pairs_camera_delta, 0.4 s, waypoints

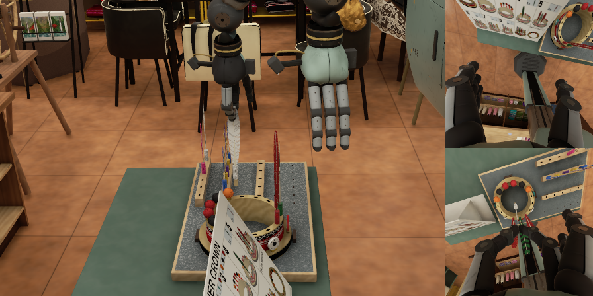R 23 -81 1433, 7 85 52, 26 -52 82, 0, tips 0 -8 144, 23 78 145, 0 6 146, -23 79 144. L 177 -45 1110, 5 89 45, -5 -45 89, 126, tips 0 76 145, 23 -74 147, 0 -74 147, -23 -74 147. Base. Camera 1727, -5 -89 -45

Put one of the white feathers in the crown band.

R: position x=+35 y=+32 z=-44 rotation rx=-0.9 ry=-23.0 rz=-11.7 thumb thumb_x=+0 thumb_y=+23 thumb_z=-14 index index_x=+0 index_y=+0 index_z=+0 middle middle_x=+0 middle_y=-35 middle_z=-25 ring ring_x=+0 ring_y=+0 ring_z=+0 | L: position x=+0 y=+0 z=+0 | base forward=+0 left=+0 turn_left=+0.0
